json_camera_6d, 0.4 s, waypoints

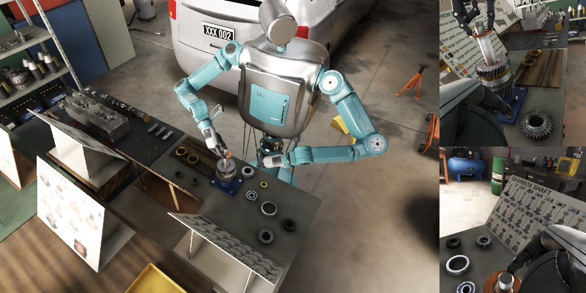R 22 26 1149, 56 59 58, -9 74 -67, 20, tips 15 23 124, 15 70 126, 6 45 63. L 228 85 1230, -1 26 96, 99 -10 4, 59, tips 15 5 125, 15 -94 127, 6 -44 74. Base. Camera 1105, -4 -67 -74
{"right": {"position": [0.022, 0.026, 1.149], "rotation": [0.823, -0.323, -0.467, -0.089, 0.738, -0.669], "gripper": 0.020, "thumb": [0.015, 0.023, 0.124], "index": [0.015, 0.070, 0.126], "middle": [0.006, 0.045, 0.063]}, "left": {"position": [0.228, 0.085, 1.230], "rotation": [-0.110, -0.959, 0.262, 0.994, -0.103, 0.039], "gripper": 0.059, "thumb": [0.015, 0.005, 0.125], "index": [0.015, -0.094, 0.127], "middle": [0.006, -0.044, 0.074]}, "base": [0.000, 0.000, 0.000]}

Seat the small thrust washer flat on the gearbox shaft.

{"right": {"position": [0.022, 0.029, 1.152], "rotation": [0.823, -0.323, -0.467, -0.090, 0.738, -0.669], "gripper": 0.005, "thumb": [0.015, 0.035, 0.122], "index": [0.016, 0.058, 0.123], "middle": [0.006, 0.045, 0.063]}, "left": {"position": [0.228, 0.085, 1.230], "rotation": [-0.110, -0.959, 0.262, 0.994, -0.103, 0.039], "gripper": 0.059, "thumb": [0.015, 0.005, 0.125], "index": [0.015, -0.098, 0.125], "middle": [0.006, -0.044, 0.074]}, "base": [0.000, 0.000, 0.000]}
